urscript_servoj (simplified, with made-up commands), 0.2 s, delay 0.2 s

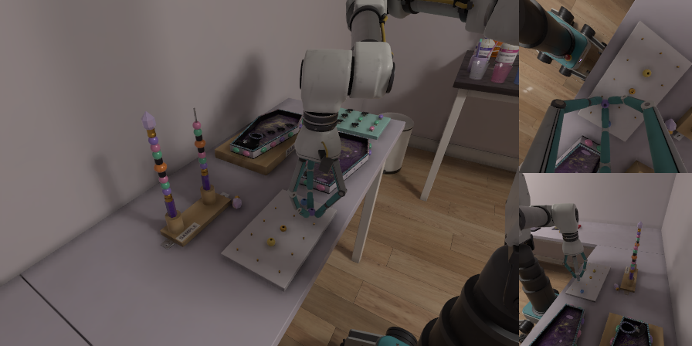R joints 100 32 -111 143 78 -75 107, 356 -27 52, 0 0 -100, 100 7 0, 13, tips 0 -14 200, 10 6 200, -12 6 200. Torso joints 293. Camera 167 430 492, 47 -67 -57, -83 -56 -3
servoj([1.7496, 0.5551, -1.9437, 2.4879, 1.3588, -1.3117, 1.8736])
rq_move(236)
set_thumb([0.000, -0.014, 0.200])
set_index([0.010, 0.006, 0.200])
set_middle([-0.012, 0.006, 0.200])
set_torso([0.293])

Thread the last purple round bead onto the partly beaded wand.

servoj([1.8856, 0.5155, -1.7825, 2.2828, 1.6646, -1.3756, 1.6650])
rq_move(255)
set_thumb([0.000, -0.009, 0.198])
set_index([0.003, 0.001, 0.197])
set_middle([-0.005, 0.003, 0.197])
